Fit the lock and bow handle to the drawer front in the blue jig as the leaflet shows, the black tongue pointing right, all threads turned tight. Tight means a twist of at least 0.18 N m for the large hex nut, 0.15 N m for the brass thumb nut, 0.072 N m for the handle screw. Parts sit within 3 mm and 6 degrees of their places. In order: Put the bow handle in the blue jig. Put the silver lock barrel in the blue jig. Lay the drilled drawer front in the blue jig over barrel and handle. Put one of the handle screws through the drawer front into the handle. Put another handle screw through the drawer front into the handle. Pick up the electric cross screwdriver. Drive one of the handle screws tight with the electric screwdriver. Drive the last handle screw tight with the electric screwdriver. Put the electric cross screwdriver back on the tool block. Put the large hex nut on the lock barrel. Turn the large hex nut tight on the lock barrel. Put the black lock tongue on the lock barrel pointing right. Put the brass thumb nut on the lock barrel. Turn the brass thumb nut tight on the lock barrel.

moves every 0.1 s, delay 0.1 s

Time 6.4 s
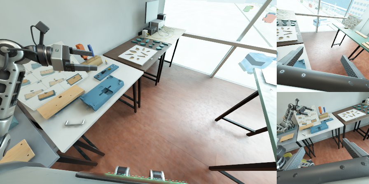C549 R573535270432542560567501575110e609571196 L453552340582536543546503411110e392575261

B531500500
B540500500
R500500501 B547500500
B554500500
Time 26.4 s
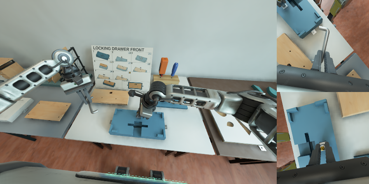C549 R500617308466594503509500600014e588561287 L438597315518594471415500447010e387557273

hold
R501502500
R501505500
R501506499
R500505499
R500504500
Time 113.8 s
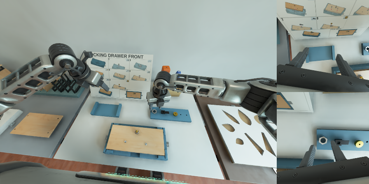C549 R525620320499600499599501515046e590553290 L451587332513594532593500463079e388558275

hold
R501506500500511499492
R501513501500522499500
R501516500500524499500
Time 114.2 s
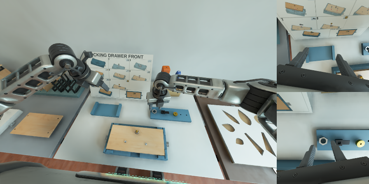C549 R525621320500600500600500509039e590553290 L451587332513594532593500463079e388558275

R501515501500521499500
R500512500500513500500
R500509500
R500506500
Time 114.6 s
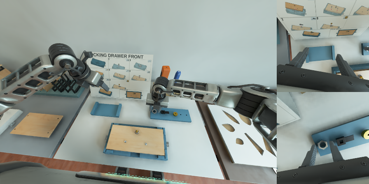C549 R526627320500600499598499480038e588557289 L451587332513594532593500463079e388558275

R500505500
hold
R500501500500500500462
hold
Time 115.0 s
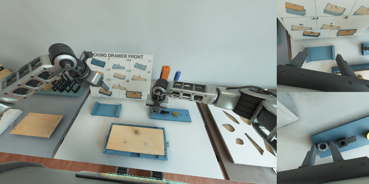C549 R526629320500600499598500479038e588558288 L451587332513594532593500463079e388558275

hold
hold
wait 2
R500484500
R500469500500497500500
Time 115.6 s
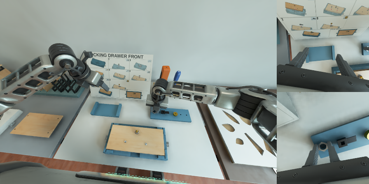C549 R526629320500600499598499479027e588558288 L451587332513594532593500463079e388558275

R500470500500484500500
R499482498500469500500
R499492496500456500500
R500496492500449500500
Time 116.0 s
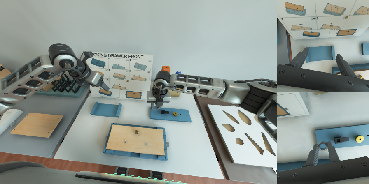C549 R525618320500600500599500511027e590553290 L451587332513594532593500463079e388558275

R501497484500446500500
R503497476500445500500
R504496470500445500500
R504496466499445500500e512489497
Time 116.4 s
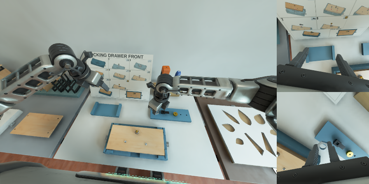C549 R526616310500600501554499584027e594548289 L451587332513594532593500463079e388558275

R505495461499445500500e513488496
R506495457499446500500e512490495
R505494456499446500500e510490496
R504495457499445500500
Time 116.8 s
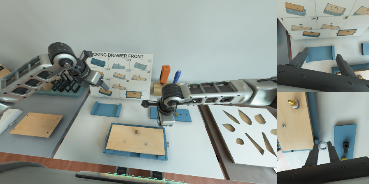C549 R528614295500600500486500599027e598544288 L451586332513594532593500463079e388557275

R501495461500445500500
R497495467500445500500
R491495476499445500500
R485496485499446500500e478490515
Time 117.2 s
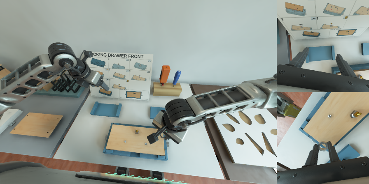C549 R528612279500600500418500558027e599541288 L451586332513594532593500463079e388558275

R479496493499446500500e471488518
R474496500500445500500e466487519
R469497507500445500500e464488518
R465497512500445500500e461487516
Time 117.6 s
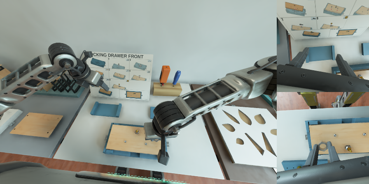C549 R519610277500600500402500481027e587536295 L451586332513594532593500463079e388557275

R462497515500445501500
R461497516500445501500
R462497516500445500500
R464497515500449500500
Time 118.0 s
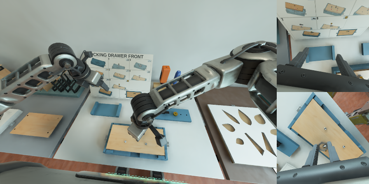C549 R503609284500600499446500416027e571532301 L451586332513594532593500463079e388558275

R477498509500468501500
R492499503500488501500
hold
hold
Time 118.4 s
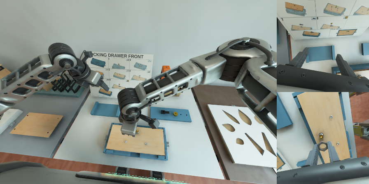C549 R494608287500600499482499402027e561530302 L451586332513594532593500463079e388558275

R507502499
R514505499
R513508499
R507511499500499500500
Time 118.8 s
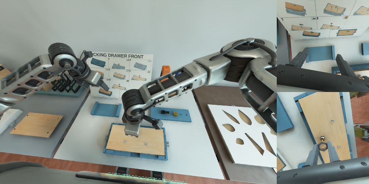C549 R498610287500600500482500402027e564530302 L451586332513594532593500463079e388558275

R502512499
R501512500
R500509500
R500506500
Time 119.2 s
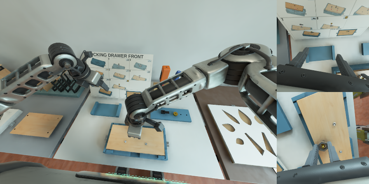C549 R499615286500600500483500402027e565533302 L451586332513594532593500463079e388558275

R500504500
R500503500
R500503500
R500503500
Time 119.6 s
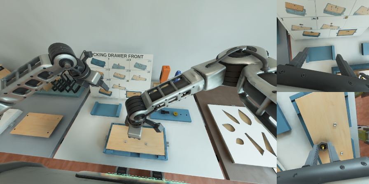C549 R499616286500600500483500402027e565534302 L451586332513594532593500463079e388558275

hold
hold
R500502500500523499500
R500502500500547499500
R500502500500557500500
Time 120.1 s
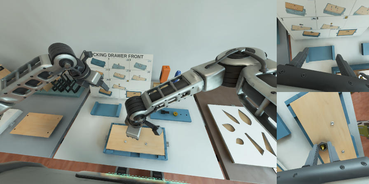C549 R499617286500600500462500408027e565535302 L451586332513594532593500463079e388558275

R500502500500557500500
R501502501500557500500
R501502501499557500500
R501502501499558499500
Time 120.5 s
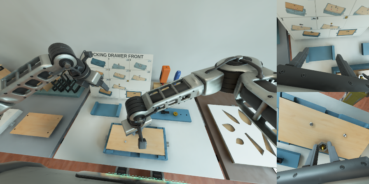C549 R499617286500600500406499466027e567540301 L451586332513594532593500463079e388558275

R501502501499558499500
R501502501500558499500
R501502501500558499500
R501502501500558500500
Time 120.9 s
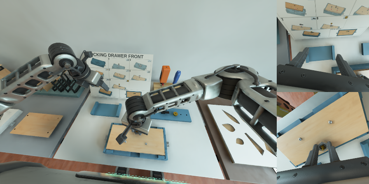C549 R499617286500600499417500556027e569548299 L451586332513594532593500463079e388558275

R501502501500557500500
R502502500500557500500
R501502500500558500500
R501502500499558500500
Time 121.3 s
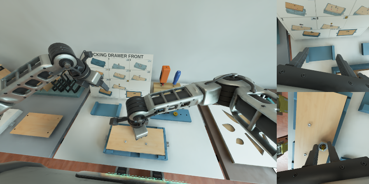C549 R499617286499600500475500597027e570552297 L451586332513594532593500463079e388558275

R502502500499557500500
R502502500499557500500
R501502500499558499500
R501502500499558499500
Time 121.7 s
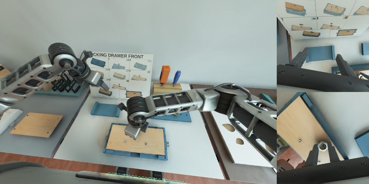C549 R499617286499600500554501584027e572559294 L451586332513594532593500463079e388558275

R501502500499557500500
R501502499499557500500
R501502499500558500500
R501502499499558500500
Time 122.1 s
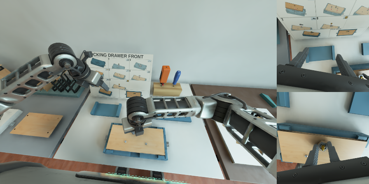C549 R499617287499600500599501516027e571567290 L451586332513594532593500463079e388558275

R501502499499557500500e499514491
R501502499499557500500e499509494
R500502499499554500500
R500502499500535500500
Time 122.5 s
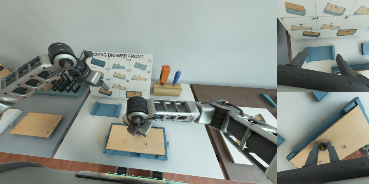C549 R499617286500600500579501439027e571573286 L451586332513594532593500463079e388558275

hold
hold
R500502500499501500500
hold
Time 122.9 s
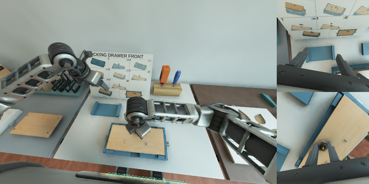C549 R499617286500600501565501424027e570575284 L451586332513594532593500463079e388557275

hold
R500500500
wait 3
R500500500500500500512
hold
hold
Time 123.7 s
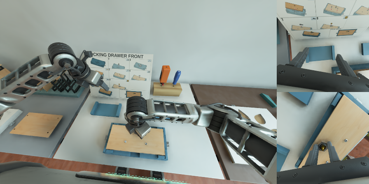C549 R499617286500600500564500423032e570575284 L451586332513594532593500463079e388557275

hold
R500500500500498500500
R500501500500482500500
R500501499500461500500
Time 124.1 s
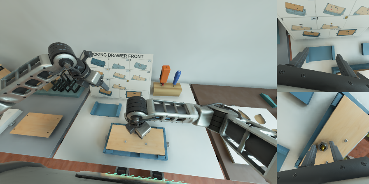C549 R499617286500600500567500426039e570575284 L451586332513594532593500463079e388557275

R500501499500449500500
R500500500500446500500
R500500500500445500500
R500500500500445500500
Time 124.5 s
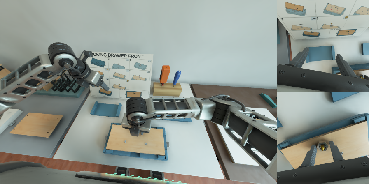C549 R499617286500600500600500490039e571569289 L451586332513594532593500463079e388557275

R500500500500445500500
R500500500500445500500
R500500500499445500500
R500499500499445500500
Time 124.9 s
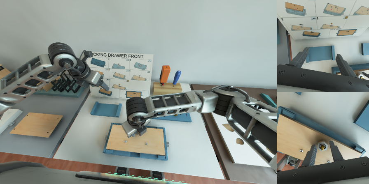C549 R499617286500600500576500565039e571561293 L451586332513594532593500463079e388557275

R500499500500446500500
R500500500500446500500
R500500500500445500500
R500500500500445500500
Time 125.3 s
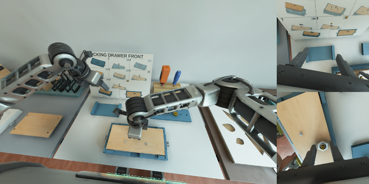C549 R499617286500600500506500600039e570554297 L451586332513594532593500463079e388557275

R500500500500445500500
R500500500500445500500
R500500500500445500500
R500500500500445500500
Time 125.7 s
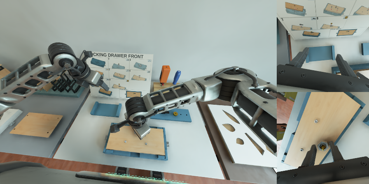C549 R499617286500600501425500566039e568546299 L451586332513594532593500463079e388557275

R500500500500446499500
R500499500500446499500
R500500500499445500500
R500500500499445500500
